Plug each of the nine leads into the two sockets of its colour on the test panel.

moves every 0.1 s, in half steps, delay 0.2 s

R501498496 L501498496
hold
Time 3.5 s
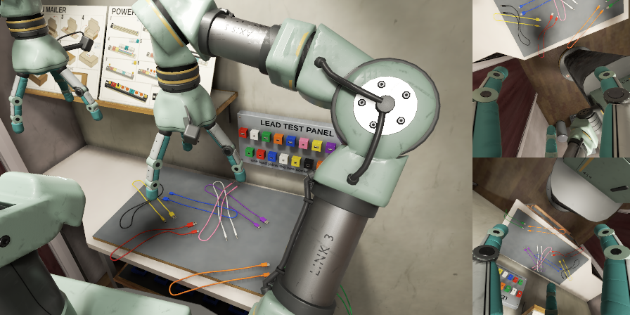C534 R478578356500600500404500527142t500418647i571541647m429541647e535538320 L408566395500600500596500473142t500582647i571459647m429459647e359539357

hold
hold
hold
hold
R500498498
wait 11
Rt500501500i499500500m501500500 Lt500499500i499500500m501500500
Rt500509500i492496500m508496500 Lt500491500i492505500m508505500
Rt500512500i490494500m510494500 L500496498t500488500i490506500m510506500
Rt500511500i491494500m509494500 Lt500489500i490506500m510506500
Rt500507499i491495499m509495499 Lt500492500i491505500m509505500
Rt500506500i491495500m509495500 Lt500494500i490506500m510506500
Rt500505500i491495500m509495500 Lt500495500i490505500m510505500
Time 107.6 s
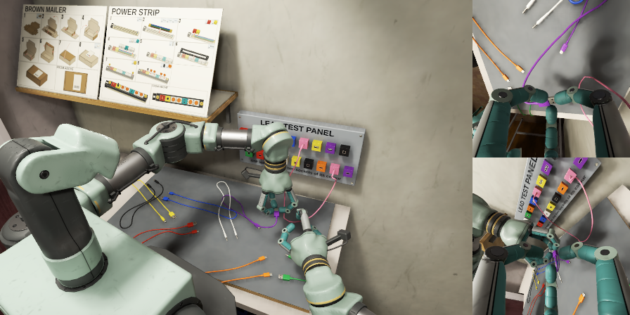C534 R532656400492510599500599490026t500479632i518511633m482510633e576636284 L521668422501600491485509598015t500514631i514494632m485492632e450606428

R470504507 Li498499499m502500499
R483500502
hold
hold
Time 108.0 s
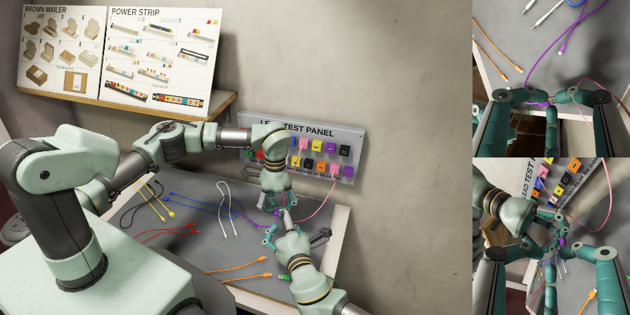C534 R523658402485509598501600491026t500479632i518511633m482510633e575639291 L521667423501600491484509598015t500515632i514494632m485492632e450606428

hold
hold
hold
L494498499
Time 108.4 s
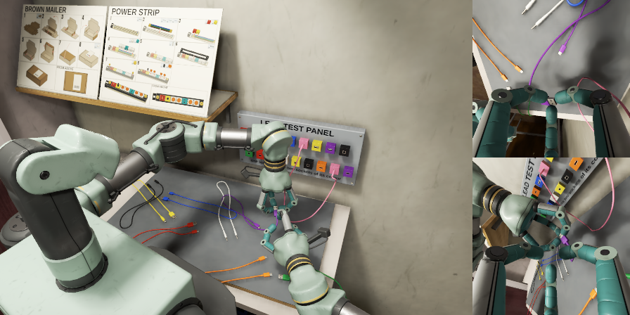C534 R522659402484509598501600491026t500479632i518511633m482510633e575640291 L521667423501600491484509598016t500515632i514493632m485492632e450606428

hold
hold
L496496501
hold
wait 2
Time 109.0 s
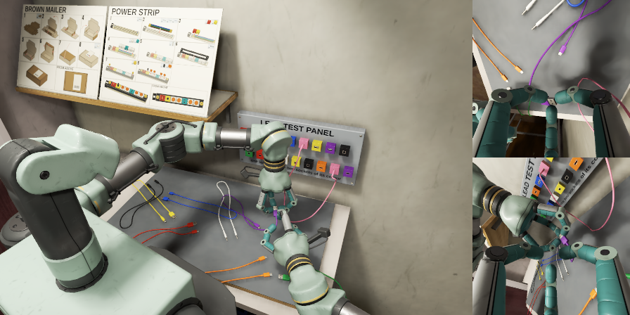C534 R522659402484509598501600491026t500479632i518511633m482510633e575640291 L521667423501600491484509598016t500515632i514493632m485492632e449606428

L497498497
R500498492500502500500 L500498492494500499500
R504500482502504500500 L505498487488500499500
R509504461504510501500 L512500474474500498500
R515506446506514501500 L519500461461500499500
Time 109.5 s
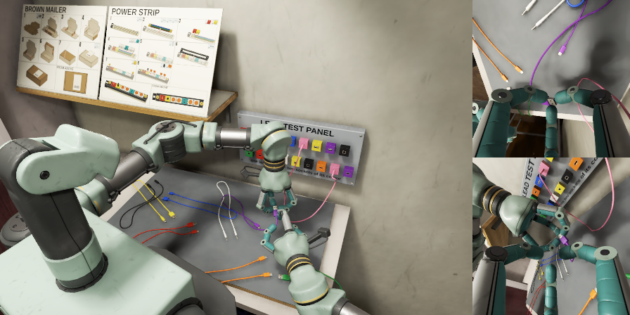C534 R522659402484509598501600491026t500479632i518511633m482510633e575640291 L521667423501600491484509598016t500515632i514493632m485492632e449606428

R520508433506516501500 L523502452453500499500
R520508431506516499500 L527504447447500498500i497500499
R517508442506514499500 L527504447447500498500t500499499i497501498m503501498
R510504457504510501500 L524504448449500497500t500498499i496502499m503502499
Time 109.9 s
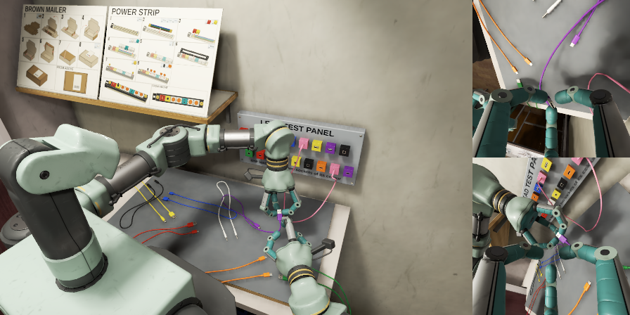C534 R524660395490507599500600493026t500479632i518511633m482510633e574642283 L524668418501596474484526595016t500515632i514493632m485492632e452610426

R506502475502506500500 L520502459457500498500t500497499i497502499m503502499
L513502470469500499500t500497501i498501502m502501502
L506500481482500498500t500497502i498501502m502501502
Lt500497502i498501502m502501502
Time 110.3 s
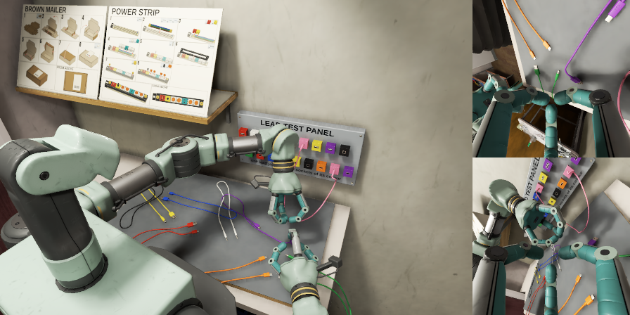C534 R527661387497504600499600496026t500479632i518511633m482510633e572643275 L528668409502585448485552584009t500513631i510495630m488494630e459616421

Lt500496501i496502501m504502501
Lt500495500i496502500m504502500
Lt500495500i496502500m505503500
Lt500498499i498501499m502501499
